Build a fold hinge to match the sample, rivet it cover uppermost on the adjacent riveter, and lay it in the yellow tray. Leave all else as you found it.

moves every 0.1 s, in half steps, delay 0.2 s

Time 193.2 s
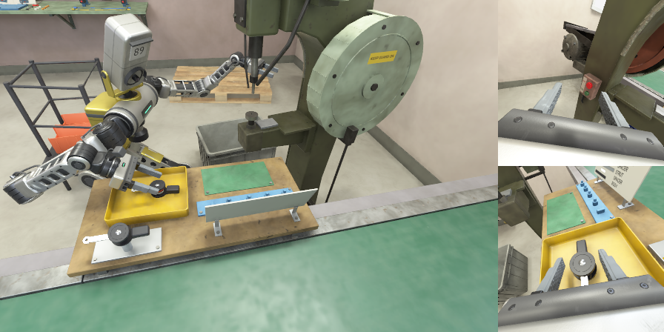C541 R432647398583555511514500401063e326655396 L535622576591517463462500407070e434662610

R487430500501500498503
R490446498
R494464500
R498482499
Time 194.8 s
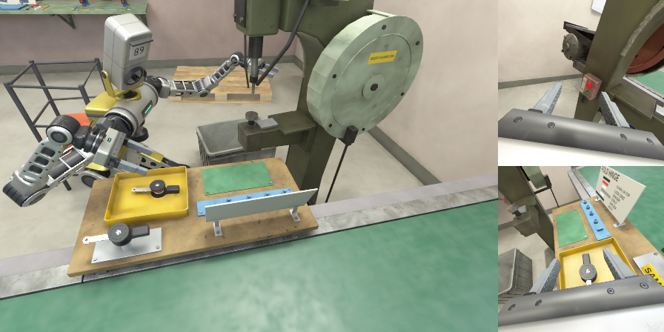C541 R428626398583555511514500401079e334649388 L535622576591517463462500407070e433662610

done
